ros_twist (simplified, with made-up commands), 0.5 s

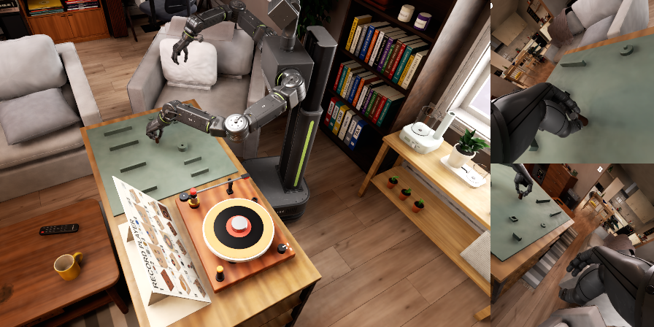R 523 -284 180, 0 0 -100, 94 34 0, 31, tips 13 18 105, 20 61 105, 6 61 106, -8 34 56, -18 32 50. L 676 146 45, 0 0 -100, -98 22 0, 10, tips 13 -27 104, 20 -49 106, 5 -49 105, -8 -34 49, -18 -33 45. Base. Camera 556 1308 1067, -18 -66 -73, -98 20 6

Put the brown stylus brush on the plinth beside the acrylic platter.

right_twist: {linear: {x: 0.000, y: 0.000, z: 0.000}, angular: {x: 0.00, y: 0.00, z: 0.00}}
right_gripper: {position: 0.031}
right_thumb: {thumb_x: 0.000, thumb_y: 0.000, thumb_z: 0.000}
right_index: {index_x: 0.000, index_y: 0.000, index_z: 0.000}
right_middle: {middle_x: 0.000, middle_y: 0.000, middle_z: 0.000}
right_ring: {ring_x: 0.000, ring_y: 0.000, ring_z: 0.000}
right_little: {little_x: 0.000, little_y: 0.000, little_z: 0.000}
left_twist: {linear: {x: -0.106, y: 0.123, z: 0.070}, angular: {x: 0.00, y: 0.00, z: 0.00}}
left_gripper: {position: 0.000}
left_thumb: {thumb_x: 0.002, thumb_y: -0.004, thumb_z: -0.002}
left_index: {index_x: 0.000, index_y: 0.003, index_z: -0.001}
left_middle: {middle_x: 0.000, middle_y: 0.004, middle_z: -0.002}
left_ring: {ring_x: -0.002, ring_y: -0.002, ring_z: -0.002}
left_little: {little_x: -0.001, little_y: -0.002, little_z: -0.002}
cmd_vel: {linear: {x: 0.000, y: 0.000}, angular: {z: 0.000}}
